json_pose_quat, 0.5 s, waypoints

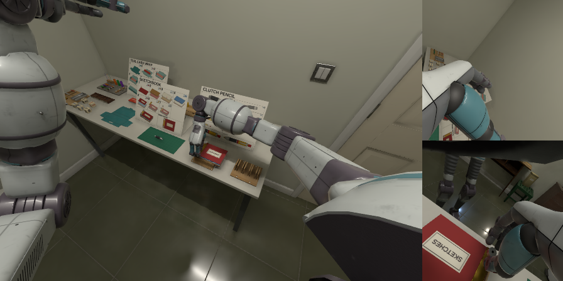R 654 -182 80, 1 1 -100, -71 70 0, 22, tips 21 37 154, 34 79 154, 9 79 154. L 717 18 692, 47 -83 -30, -86 -51 4, 119, tips 21 14 152, 30 -130 154, 6 -130 154. Base. Head -22 46. Camera 103 -30 749, 64 -26 -72, -38 -93 0
{"right": {"position": [0.654, -0.182, 0.080], "rotation": [0.007, -0.385, 0.923, 0.001], "gripper": 0.022, "thumb": [0.021, 0.037, 0.154], "index": [0.034, 0.079, 0.154], "middle": [0.009, 0.079, 0.154]}, "left": {"position": [0.717, 0.018, 0.692], "rotation": [0.307, 0.707, -0.390, 0.504], "gripper": 0.119, "thumb": [0.021, 0.014, 0.152], "index": [0.030, -0.130, 0.154], "middle": [0.006, -0.130, 0.154]}, "base": [0.000, 0.000, 0.000], "head": [-0.386, 0.803]}

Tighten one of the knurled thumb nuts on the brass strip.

{"right": {"rotation": [-0.002, -0.422, 0.906, -0.002], "thumb": [0.021, 0.038, 0.153]}, "left": {"position": [0.717, 0.019, 0.691]}, "head": [-0.388, 0.803]}
